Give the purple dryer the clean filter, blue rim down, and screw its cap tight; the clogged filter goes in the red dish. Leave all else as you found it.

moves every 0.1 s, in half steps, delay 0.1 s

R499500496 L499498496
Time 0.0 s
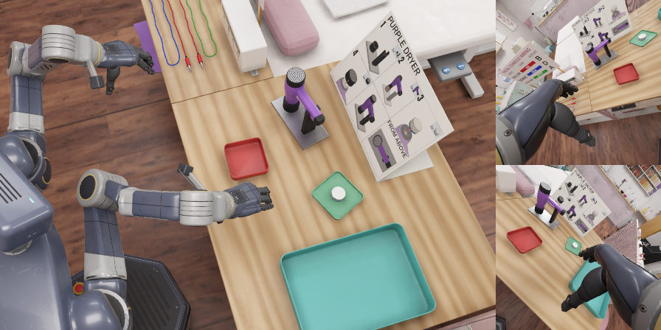C566 R496793351500600500584500555096t515488623i521606624m504606625r487607622l472604602e415781356 L426774428500600500416500445096t515512623i521394624m504394625r487393622l472396602e358777443

R499494496 L499494496
R500482498e500484500 L499482496e500484500
R500466498e500468500 L499466496e500468500
R499454496e502458500 L499452496e502456500
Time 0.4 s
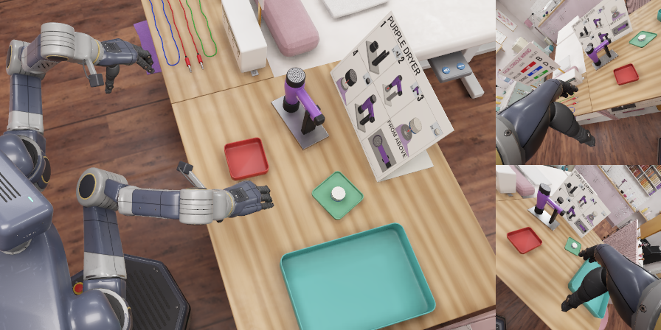C566 R496790352500600500584500555096t515488623i521606624m504606625r487607622l472604602e415780356 L426771428500600500416500445096t515512623i521394624m504394625r487393622l472396602e358775443

R499454494e504460501 L499452496e504458499
R499462496e504466501 L499462496e502466500
R500468498e500468500 L500468498e500470500
R500470498e500470500 L500470498e498470500
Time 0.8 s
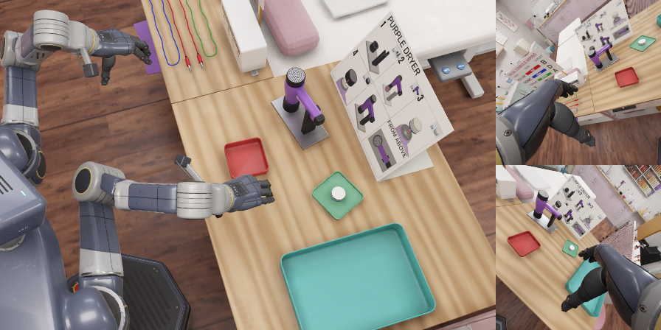C566 R496781351500600500584500555096t515488623i521606624m504606625r487607622l472604602e415771356 L426762428500600500416500445096t515512623i521394624m504394625r487393622l472396602e358766443

R499462496e502464500 L499462496e502466501
R499460496e502460500 L499458496e502464501
R499460496e500460500 L499460496e500462500
R499466496e500464500 L499464496e498464500
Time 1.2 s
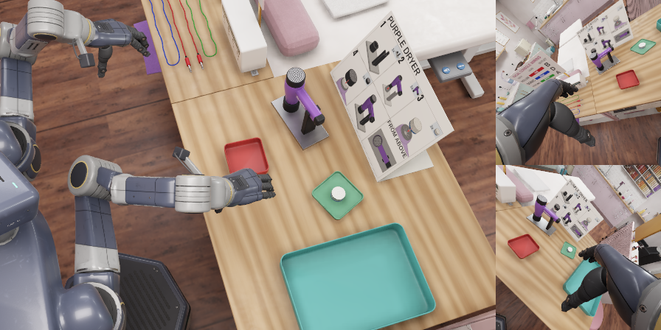C566 R496773352500600500584500555096t515488623i521606624m504606625r487607622l472604602e415763356 L426753428500600500416500445096t515512623i521394624m504394625r487393622l472396602e358758443

R499476496e498472500 L499476496e496476501
hold
hold
hold
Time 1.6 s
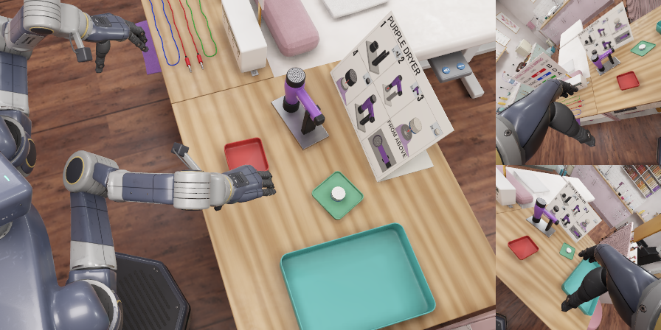C566 R496769351500600500584500555096t515488623i521606624m504606625r487607622l472604602e415757356 L426750428500600500416500445096t515512623i521394624m504394625r487393622l472396602e358753443

hold
L499496496
B500501499
B501504493
B502511484
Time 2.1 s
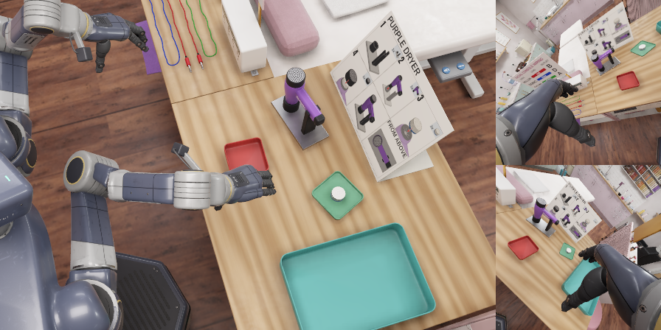C566 R496769351500600500584500555096t515488623i521606624m504606625r487607622l472604602e415757356 L426749428500600500416500445096t515512623i521394624m504394625r487393622l472396602e358753444

B503518474
L499500502 B504525464
B506530455
B507536447
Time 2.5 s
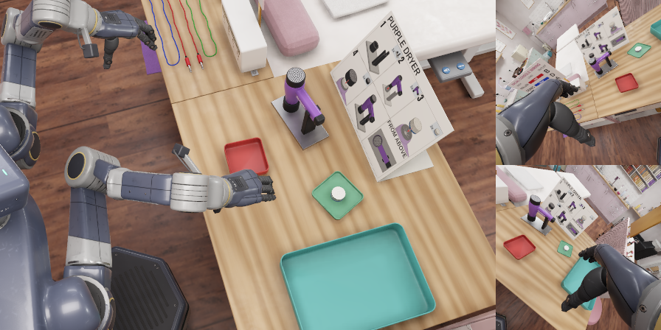C566 R495769349500600500587500548096t515488623i521606624m504606625r487607622l472604602e415757360 L432749431500600500413500452096t515512623i521394624m504394625r487393622l472396602e365753451

B508540439
B510544433
B511548429
B511550425
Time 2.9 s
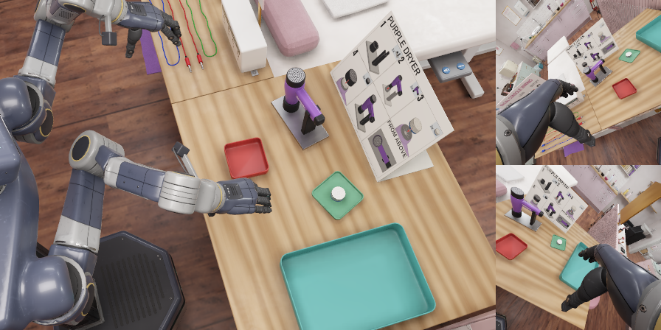C566 R493769344500600500595500532096t515488623i521606624m504606625r487607622l472604602e417757369 L446749436500600500405500468096t515512623i521394624m504394625r487393622l472396602e384753468

B512551422
B512552421
B512553421
B511552423
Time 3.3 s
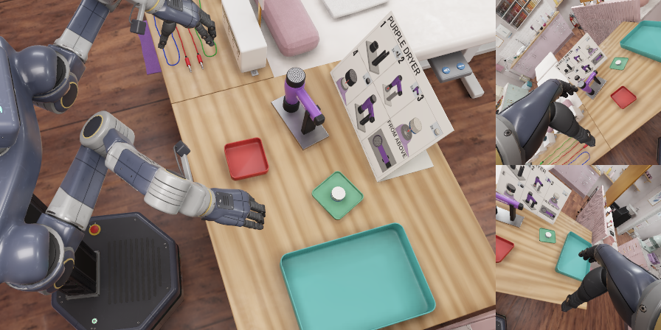C566 R491769339500600500599500512096t515488623i521606624m504606625r487607622l472604602e422757380 L463749439500600500401500488096t515512623i521394624m504394625r487393622l472396602e413753485

B511549426
B510546430
B509543435
B508539442
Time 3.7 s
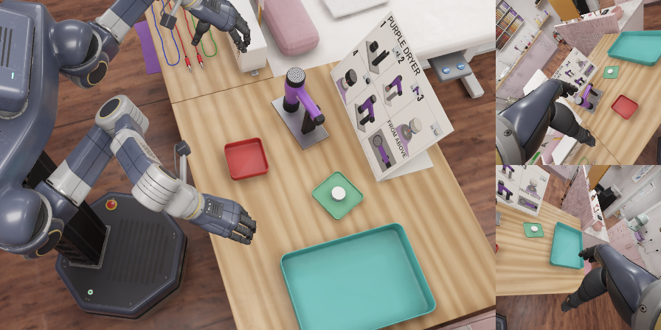C566 R486769334500600500599500486096t515488623i521606624m504606625r487607622l472604602e429757390 L485749437500600500401500514096t515512623i521394624m504394625r487393622l472396602e444753493

B507534450
B506528458
B504522467
B502516476
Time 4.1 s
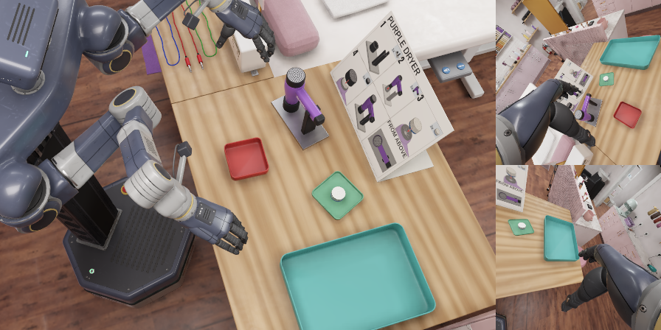C566 R482769331500600500595500470096t515488623i521606624m504606625r487607622l472604602e435757396 L498750433500600500405500530096t515512623i521394624m504394625r487393622l472396602e467753495

B501509486
hold
hold
hold
